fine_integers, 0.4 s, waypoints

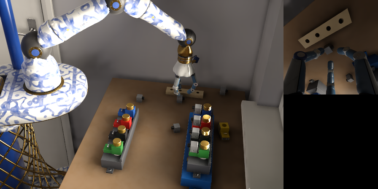R 638 17 884, 0 0 -100, 20 -98 0, 41, tips 0 -28 146, 25 14 146, -25 14 147. Base. Camera 301 -1218 1758, 10 81 -58, 99 -13 0
63770,1655,88381,-31251,-3196,3,4072,0,-2820,14602,2484,1390,14632,-2481,1388,14661,0,0,0

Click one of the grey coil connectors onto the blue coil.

63790,1834,84485,-31228,-3313,-58,4038,0,-2828,14601,2489,1402,14627,-2486,1401,14656,-6,6,0
